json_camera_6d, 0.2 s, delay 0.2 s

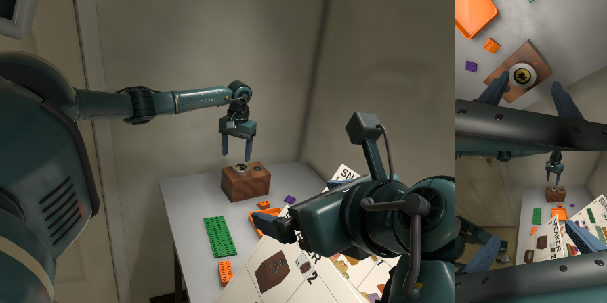R 95 69 435, -33 6 94, 89 -31 33, 110. L 28 9 1081, -3 89 46, -87 -25 42, 72. Base. Camera 672, 6 -88 -47
{"right": {"position": [0.095, 0.069, 0.435], "rotation": [-0.312, -0.949, -0.044, 0.893, -0.309, 0.328], "gripper": 0.110}, "left": {"position": [0.028, 0.009, 1.081], "rotation": [-0.491, 0.388, -0.780, -0.870, -0.254, 0.422], "gripper": 0.072}, "base": [0.000, 0.000, 0.000]}

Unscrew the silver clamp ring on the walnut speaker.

{"right": {"position": [0.095, 0.069, 0.435], "rotation": [-0.312, -0.949, -0.044, 0.893, -0.309, 0.329], "gripper": 0.110}, "left": {"position": [0.031, 0.018, 1.091], "rotation": [-0.565, 0.356, -0.745, -0.823, -0.310, 0.476], "gripper": 0.072}, "base": [0.000, 0.000, 0.000]}
